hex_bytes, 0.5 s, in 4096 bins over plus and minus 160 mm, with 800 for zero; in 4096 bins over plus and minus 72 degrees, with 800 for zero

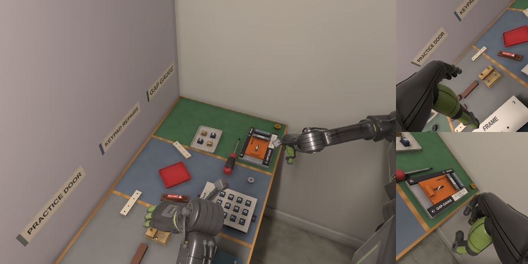R 343 845 700, 1 100 0, -2 0 100, 21, tips 16 22 106, 17 73 107, 6 44 74, -10 40 66, -21 39 59. L -64 703 337, 0 100 0, 81 0 -58, 96, tips 15 12 123, 21 -106 124, 4 -106 125, -13 -107 122, -28 -104 102. Base. Camera 1803, 0 71 70, 100 0 0

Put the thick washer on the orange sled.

CCA66991C8068015D4C78800800800800800800800800800800800800800800800800800800800800800000800800800800800800800800800800800800800800800800800800
